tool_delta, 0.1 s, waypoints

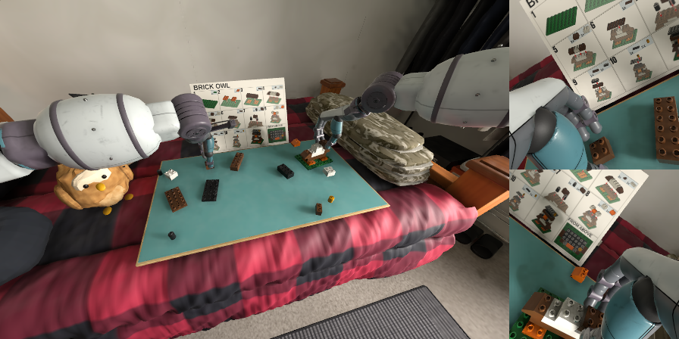R 279 379 580, -3 100 -1, -38 -1 93, 26, tips 22 32 153, 34 78 155, 9 79 154. L -175 407 507, 1 100 0, 36 0 -93, 45, tips 21 -25 153, 34 -91 154, 9 -91 154. Camera 481, 0 68 74, 100 0 0

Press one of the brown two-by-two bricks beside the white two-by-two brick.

R501500506500500500485t503521494i498489497m499491497 L500500500500500500501t500500500i500499500m500500500
